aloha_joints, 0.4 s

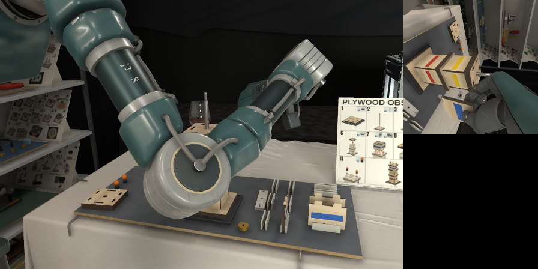R joints -18 33 45 109 91 -89 -120, 383 -398 287, 71 0 -70, -1 100 -1, 2, tips 15 37 124, 24 54 125, 7 53 125, -10 43 56, -22 42 51. Torso joints 810. Base. Camera -378 -527 498, 90 33 -29, 33 -94 -5
[-0.313, 0.582, 0.782, 1.906, 1.590, -1.555, -2.089, 0.02, 0.015, 0.037, 0.124, 0.024, 0.054, 0.125, 0.007, 0.053, 0.125, -0.010, 0.043, 0.056, -0.022, 0.042, 0.051, 0.810, 0.000, 0.000, 0.000]

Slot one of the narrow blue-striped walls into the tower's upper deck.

[-0.252, 0.566, 0.640, 2.116, 1.511, -1.479, -1.905, 0.00, 0.016, 0.048, 0.120, 0.023, 0.049, 0.123, 0.006, 0.047, 0.123, -0.010, 0.043, 0.056, -0.021, 0.041, 0.051, 0.810, 0.000, 0.000, 0.000]
